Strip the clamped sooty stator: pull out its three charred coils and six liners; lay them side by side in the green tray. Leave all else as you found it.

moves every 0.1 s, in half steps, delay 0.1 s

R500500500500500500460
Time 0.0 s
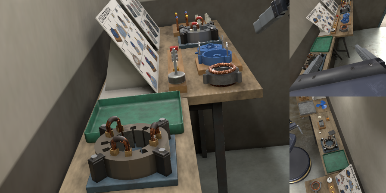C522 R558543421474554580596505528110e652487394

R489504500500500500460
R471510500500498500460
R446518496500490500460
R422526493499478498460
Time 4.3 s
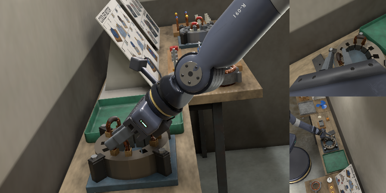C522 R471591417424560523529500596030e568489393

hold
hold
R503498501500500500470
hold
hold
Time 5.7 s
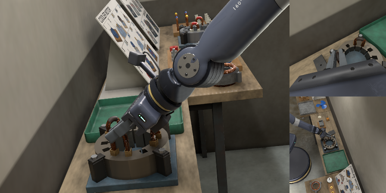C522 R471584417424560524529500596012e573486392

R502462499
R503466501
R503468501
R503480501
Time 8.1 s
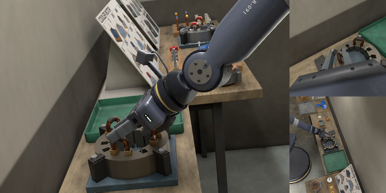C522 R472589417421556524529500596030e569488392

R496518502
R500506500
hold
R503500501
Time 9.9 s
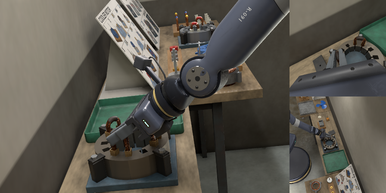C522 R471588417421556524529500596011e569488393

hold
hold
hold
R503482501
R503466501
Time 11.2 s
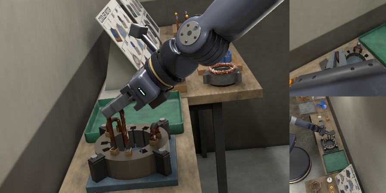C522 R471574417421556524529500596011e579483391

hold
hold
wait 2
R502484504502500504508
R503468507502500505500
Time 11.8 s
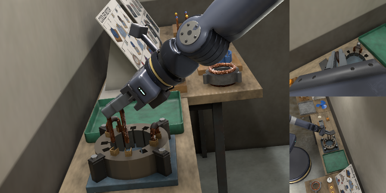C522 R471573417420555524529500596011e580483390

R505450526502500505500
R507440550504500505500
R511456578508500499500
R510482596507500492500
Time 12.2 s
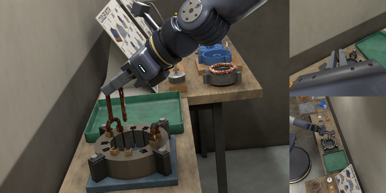C522 R473563427419553526528497596012e586481392

R510502605506500489500
R511510609506498489500
R512512606506498489500
R512512606506498489500
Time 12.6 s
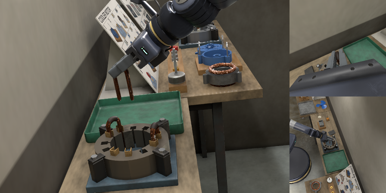C522 R474564450423558526526491596012e582483400

R512512606507496490500
R511512607507494490500
R510514605505492491500
R510518605505492491500
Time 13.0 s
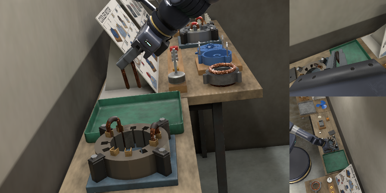C522 R476567473426563525521485597012e577488412

R509526603505490491500
R506534596505488491500
R500554583503486492500
R494572566500484491500
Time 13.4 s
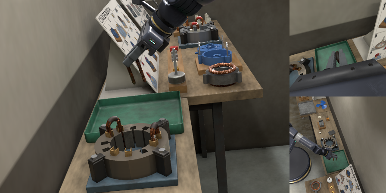C522 R477576494429567520510482598012e571498427

R491582543499488492500
R487580525499492494500
R488560512498496496500
R488540508
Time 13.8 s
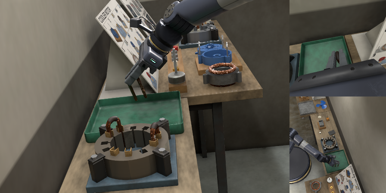C522 R474593501431571514503483598012e565510436

R473522503
R455512503
R447516504
R446528507501500502508
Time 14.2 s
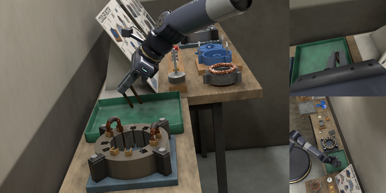C522 R466596502431571514503483598012e559517439

R452540506
R459544507
R470540507
R480536505500500500514
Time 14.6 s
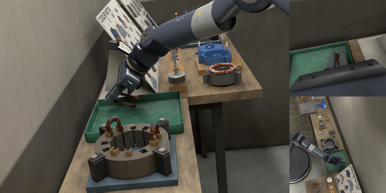C522 R457606504431571514502483598012e553529441

R496520500498500501507
R509502490494500501525
R517496479483500501500
R517496475472500501500
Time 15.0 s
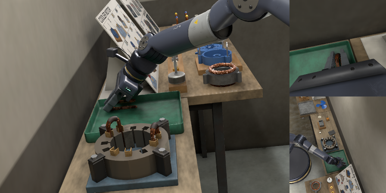C522 R457608502431571510502489599019e553530442

R512498482478500501500
hold
hold
hold
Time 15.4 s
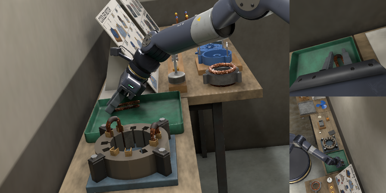C522 R458608499431572503502498600038e554530443

hold
hold
hold
R503482497
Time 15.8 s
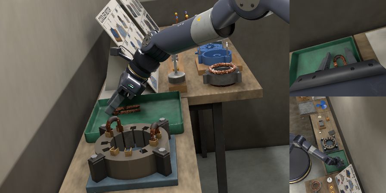C522 R458608499431572503502498600046e554530443

R503462492500500500497
R505436482501496502500
R507422473500488504497
R511420460499480512500
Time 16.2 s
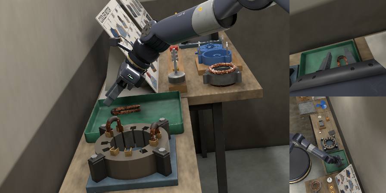C522 R459599497430571502500498600040e555525441

R513434450497474517497
R513448441496470520500
R514458434495468518497
R518470426494468516500
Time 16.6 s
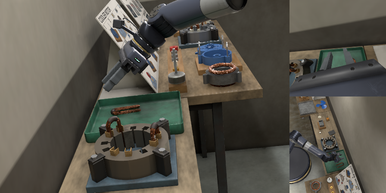C522 R462584484422561483478499598034e561514437

R517478420494468516497
R518488413494466511500
R518492409498464505500
R517496407498464501500
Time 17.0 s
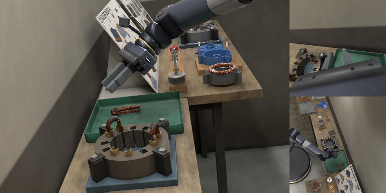C522 R465581466424553462455500589031e563510434

R519498406500464500500
R519500406500466500500
R519500410499470498500
R516502427499480498500
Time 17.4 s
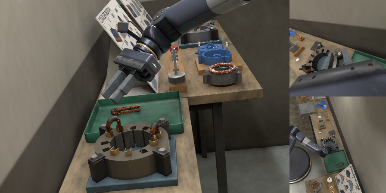C522 R468581449434553447437499577031e562508430

R511504451500490500500
R506500475
R503500492
hold
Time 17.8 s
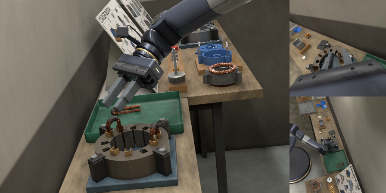C522 R470581440438553442432500573031e562505427

R503500501
hold
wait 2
R497510493
R490524487500502500500
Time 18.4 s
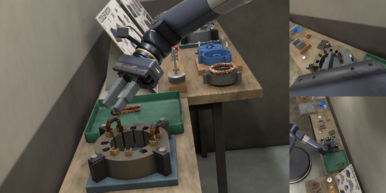C522 R470582440438553442432500573031e561505427

R487534486
R491534489500502500500
R495526494
R500514496
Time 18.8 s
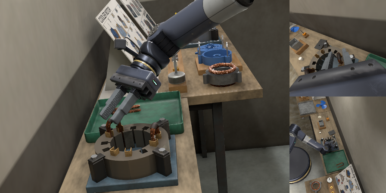C522 R467589437438553443433500574031e558508427

R501506497
hold
hold
R503496501500500500469
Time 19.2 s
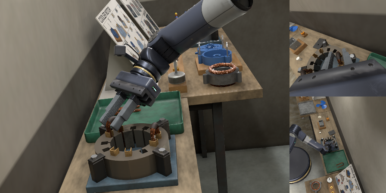C522 R467591437438553443433500574031e558509427

hold
hold
hold
hold
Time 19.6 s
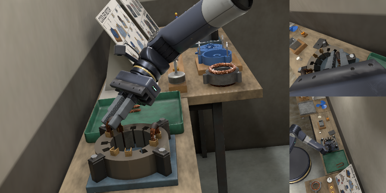C522 R467591437438554443433500574012e558509427

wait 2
R502494499
R502490499
R504482498
R504472498
R504462498
